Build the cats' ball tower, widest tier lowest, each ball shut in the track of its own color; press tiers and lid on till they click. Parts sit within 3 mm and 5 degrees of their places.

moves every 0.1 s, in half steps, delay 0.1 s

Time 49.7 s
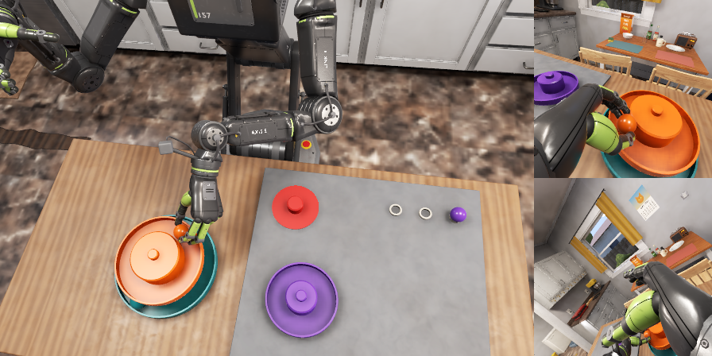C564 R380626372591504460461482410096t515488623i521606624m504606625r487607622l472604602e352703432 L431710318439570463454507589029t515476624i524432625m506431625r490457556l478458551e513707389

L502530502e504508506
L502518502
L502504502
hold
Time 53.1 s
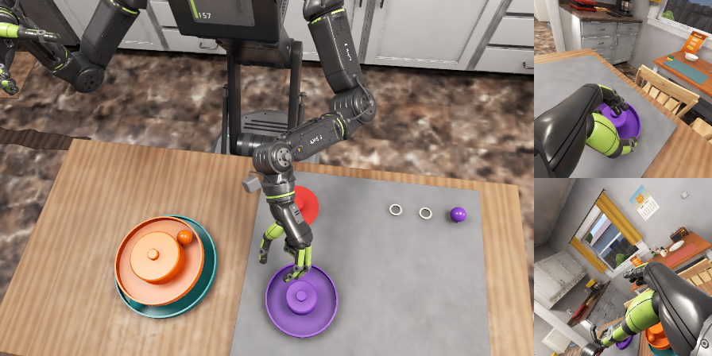C564 R380626372591504460461482410096t515488623i521606624m504606625r487607622l472604602e352703432 L486704293458565437417500556046t515484624i523423625m507422625r490460566l479460559e533703389

L541526486500490502500
L520518493500494500500
hold
hold
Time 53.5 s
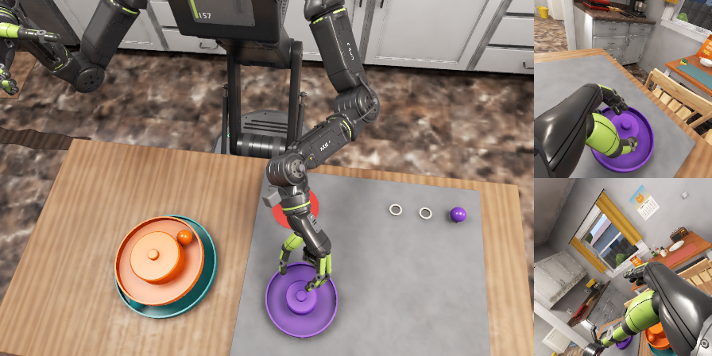C564 R381626372591504460461482410096t515488623i521606624m504606625r487607622l472604602e352703432 L494709290461565435413499550046t515484624i523423625m507422625r490460566l479460559e535704390

hold
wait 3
L500496504
hold
L500498502
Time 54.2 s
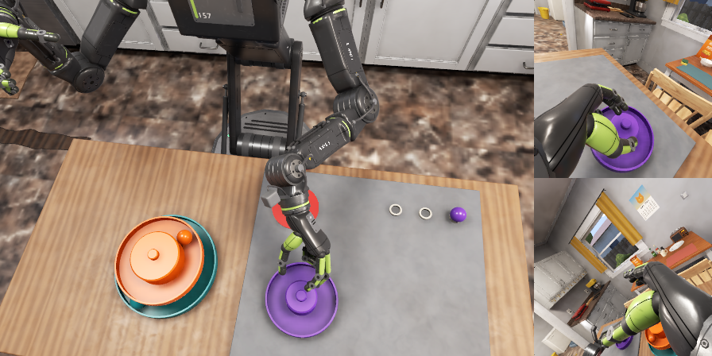C564 R380626372591504460461482410096t515488623i521606624m504606625r487607622l472604602e352703432 L493709290462565435413499550046t515484624i523423625m507422625r490460566l479460559e535704390

hold
hold
L504508494t500512500i500488500m500488500
L507522484t500521500i500480500m500479500
L513540473498500500500i500482500
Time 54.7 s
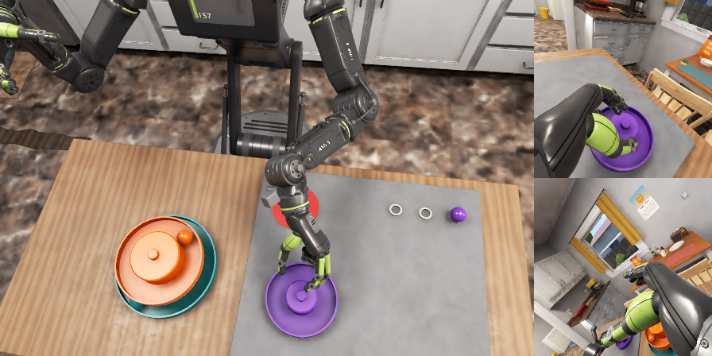C564 R380626372591504460461482410096t515488623i521606624m504606625r487607622l472604602e352703432 L493709289462565434413499550052t515486624i523420625m507419625r490460566l479460559e534704390

L514550469498502502500
L511550479
L506544492
L502538500
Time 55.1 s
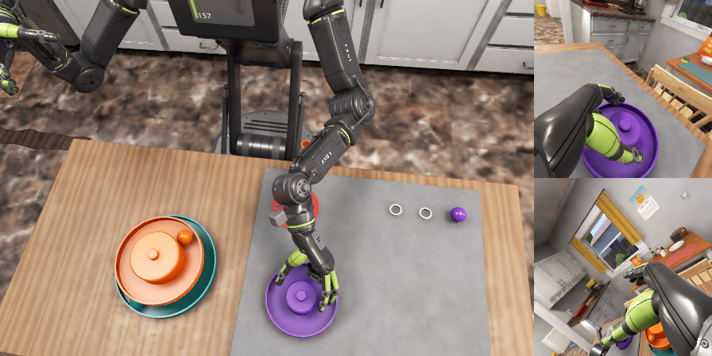C564 R380626372591504460461482410096t515488623i521606624m504606625r487607622l472604602e352703432 L495720283460565435414499551088t515505624i524402625m507402625r490460566l479460559e533705391

L502530504
L502516504
hold
hold
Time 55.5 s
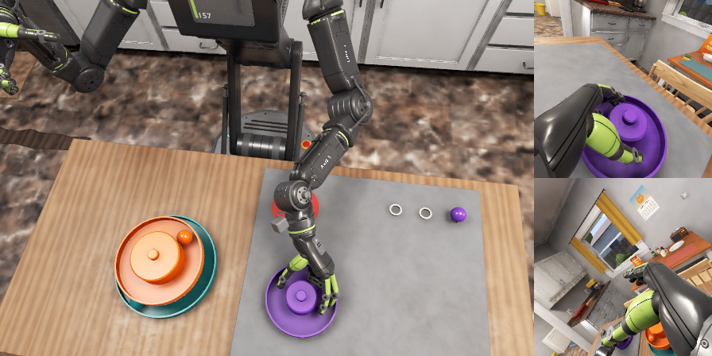C564 R380626372591504460461482410096t515488623i521606624m504606625r487607622l472604602e352703432 L496726283460564434414499551088t515505624i523402625m507401625r490460566l479460559e532708392

Lt500493500i500507500m500506500
Lt500487500i500513500m500512500
Lt500487500i500513500m500512500
Lt500488500i500513500m500512500
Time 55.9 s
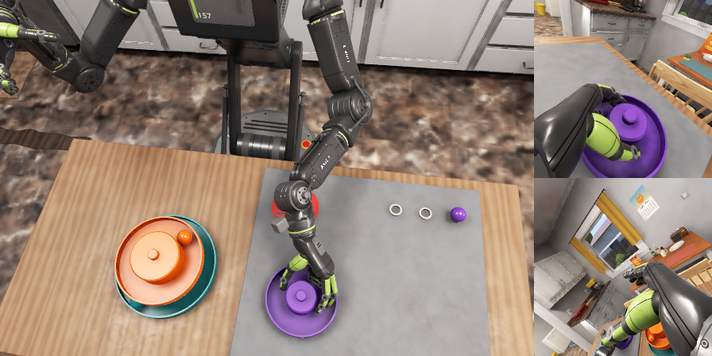C564 R380626372591504460461482410096t515488623i521606624m504606625r487607622l472604602e352703432 L496726283461564434414499551070t515496624i523412625m507410625r490460566l479460559e532708392

Lt499500500i500501500
Lt501479499i499509500m499508499r500500498l500500499
L500498502t503457491i499519498m499516496r500500497l500500497
Lt505442481i498528495m499525493
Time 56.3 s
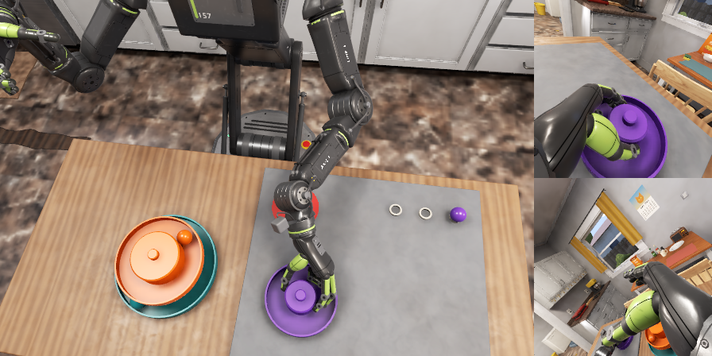C564 R380626372591504460461482410096t515488623i521606624m504606625r487607622l472604602e352703432 L496726283460564434414499551064t515494624i523415625m506414626r490460565l479460559e532708392

Lt505444482r500500497l501499498
Lt505444480i498531494m499528492r500500497l501499498
Ll501499498
Lt505444480r500500497l500500498
hold
L502494502m500528492r500499497l500500498
L500476502e504488492
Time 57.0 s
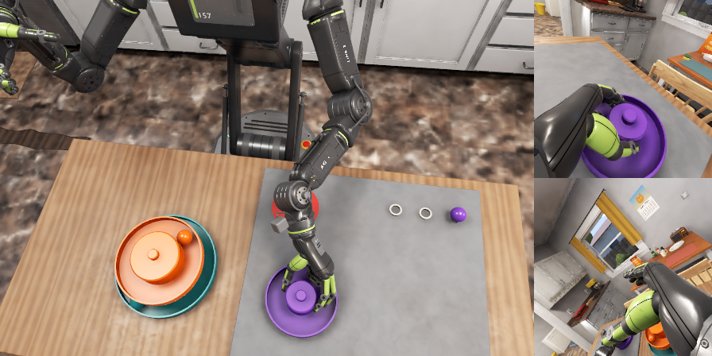C564 R380626372591504460461482410096t515488623i521606624m504606625r487607622l472604602e352703432 L496726283460564435414499551062t515492624i524415625m506414625r490460560l479459554e532708392

L498452502e505480488
L486426505500502500500r500499498l500499498e499476482
L471412512500506500500e493474478
L447412517500510500500e483476477
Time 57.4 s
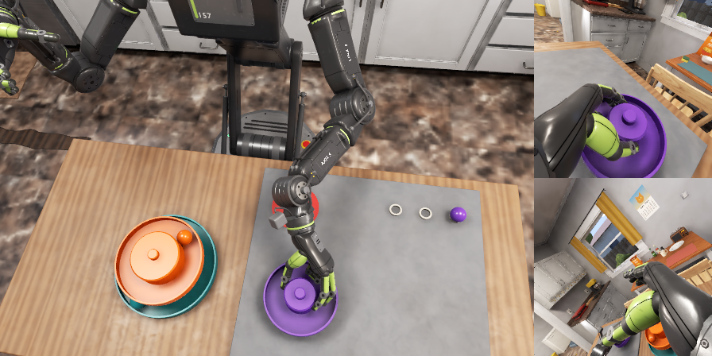C564 R381626372591504460461482410096t515488623i521606624m504606625r487607622l472604602e352703432 L494718283460565435414499551062t515492624i525415625m507414625r490459557l478459552e532704390

L427426520500512500500t506444480r500498499e473480477
L413448523500516500500e463486480
L405462527500518500500e459492484
L403472527498518500500e455494486
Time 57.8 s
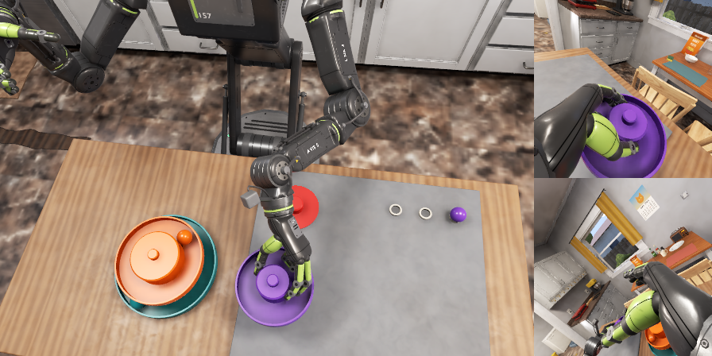C564 R380626372592504460461482410096t515488623i521606624m504606625r487607622l472604602e352703432 L480703287455565439419499559062t515492624i525415625m507414625r490457556l478458551e527700386

L401480527498518500500e453494489
L401480527500518500500e449492489
L401482529500518500500e447492491
L401482529500518500500e447490491
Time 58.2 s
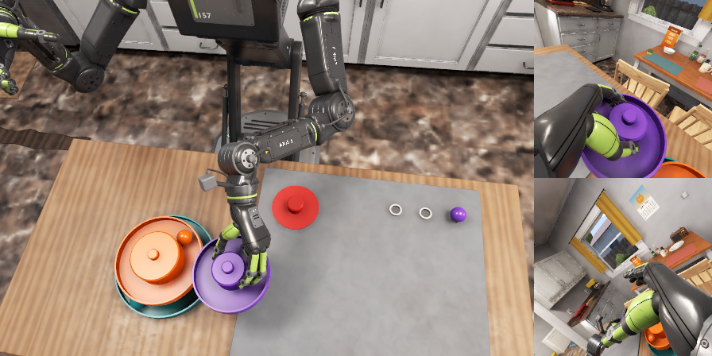C564 R380626372591504460461482410096t515488623i521606624m504606625r487607622l472604602e352703432 L458698293447564445427499569062t515492624i525415625m507414625r490457556l478458551e518699383

L401482527500518502500t507444480i496531494e445486491
L403484527500518502500e444486493
L405484527498518500500e444486497
L407492527498518500500e444486499
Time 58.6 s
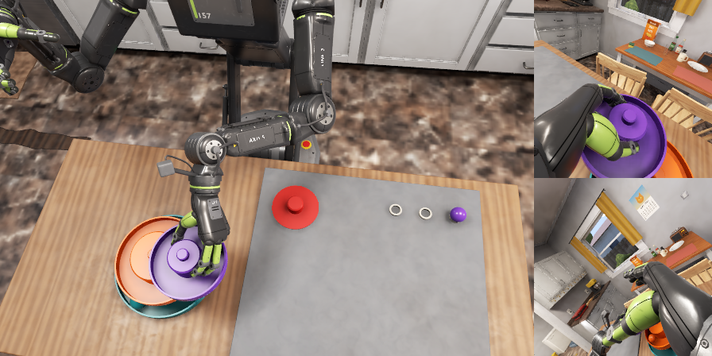C564 R380626372591504460461482410096t515488623i521606624m504606625r487607622l472604602e352703432 L436695299440564452437499578062t516492625i523415625m506414625r490457556l478458551e506697382

L413498527500516502500e448488501
L435512522500512500500
L461522514500508500500
L484516507
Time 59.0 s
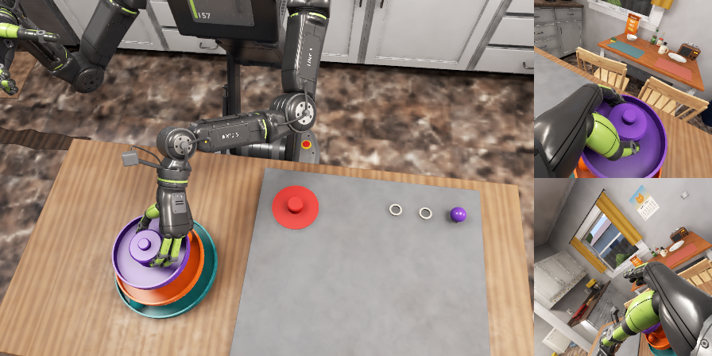C564 R380626372592504460461482410096t515488623i521606624m504606625r487607622l472604602e352703432 L417695305435564459446499584062t516492625i523415625m506414625r490457556l478458551e496695382

hold
hold
hold
hold
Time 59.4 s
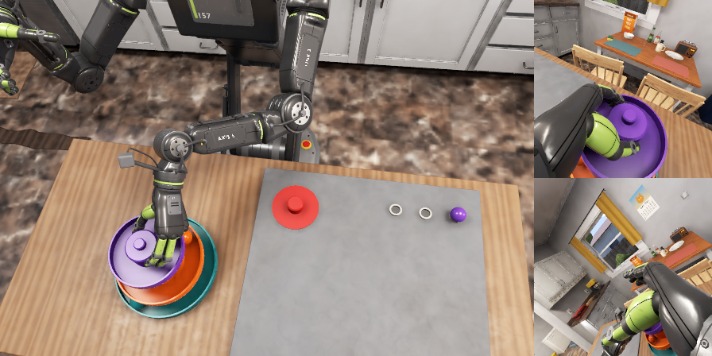C564 R380626372591504460461482410096t515488623i521606624m504606625r487607622l472604602e352703432 L415698305434564460448499585062t516492625i523415625m506414625r490457556l478458551e494696383

hold
hold
L504496502
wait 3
L506506502500500498500
L508512500
L506516500500500498500
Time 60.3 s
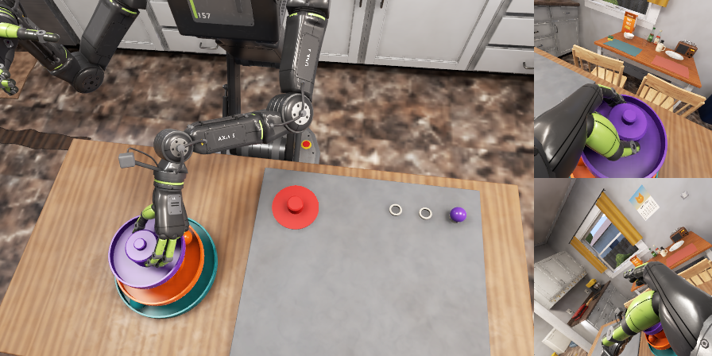C564 R380626372591504460461482410096t515488623i521606624m504606625r487607622l472604602e352703432 L415698305434564460448499585062t516492625i523415625m506414625r490457556l478458551e495696383

L504514502t504444480i498531494
L502514504
L502512502
L504514502
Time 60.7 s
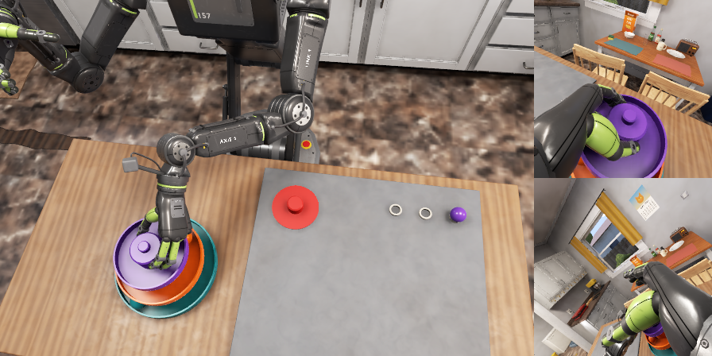C564 R380626372591504460461482410096t515488623i521606624m504606625r487607622l472604602e352703432 L415702305435565460448500585062t516492625i523415625m506414625r490457556l478458551e495697384

L504512502
L504506502
hold
hold
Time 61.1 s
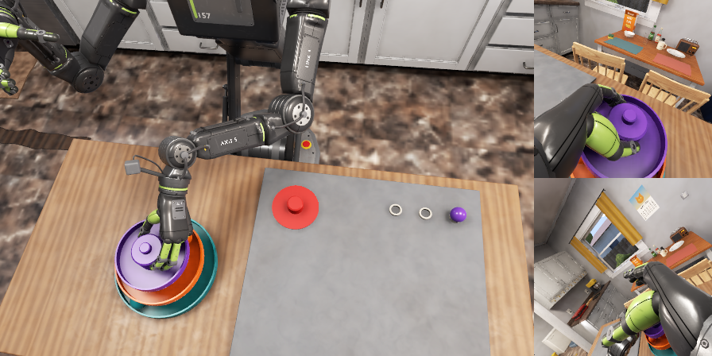C564 R380626372591504460461482410096t515488623i521606624m504606625r487607622l472604602e352703432 L415704305435565460448500585062t516492625i524415625m506414625r490457556l478458551e495698384

L504512502
L504520502
L504530502
L504538502
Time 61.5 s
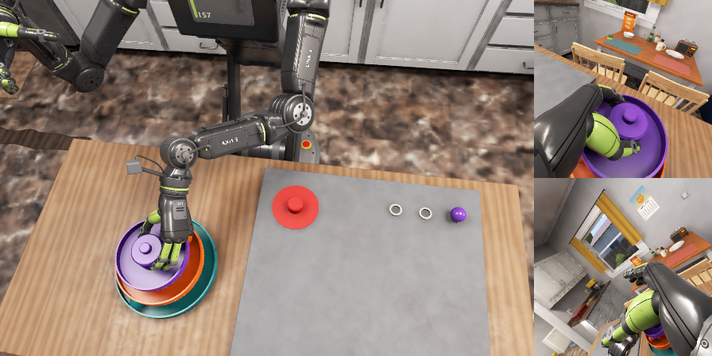C564 R380626372591504460461482410096t515488623i521606624m504606625r487607622l472604602e352703432 L415705305434564460448500586062t518492625i524415625m507414625r490457556l478458551e495699385

L504546500
L504552500e500510506
L504552500e500508506
L502548500e496508506
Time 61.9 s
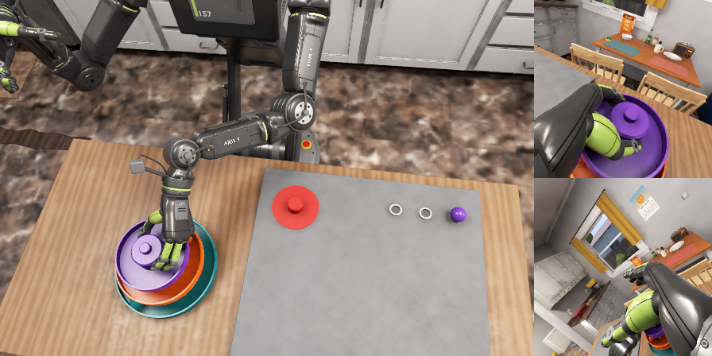C564 R380626373592504460461482410096t515488623i521606624m504606625r487607622l472604602e352703432 L416705305433562459449502586062t521491625i525414625m508415625r490457556l478458551e496700385

L502540500e494506504
L502528500
L502514500
L502502500
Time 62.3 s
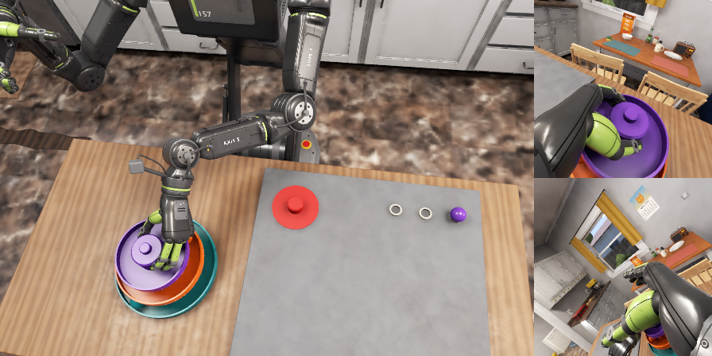C564 R380626372591504460461482410096t515488623i521606624m504606625r487607622l472604602e352703432 L416705305434563460449502586062t520491625i525415625m508415625r490457556l478458551e496699385

L502490500
L504484502
L504484502
Lt506444480i498530494
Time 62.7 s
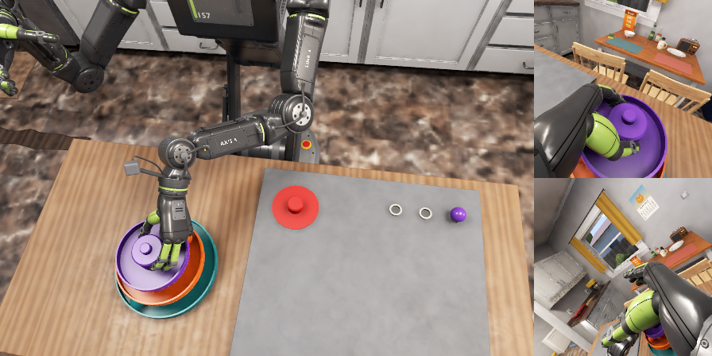C564 R380627371591504460461483410096t515488623i521606624m504606625r487607622l472604602e352703432 L415704305435565461448500585062t516491624i523415625m506414625r490457556l478458551e495698384

L502486506
hold
Lt506445481i498530495
hold
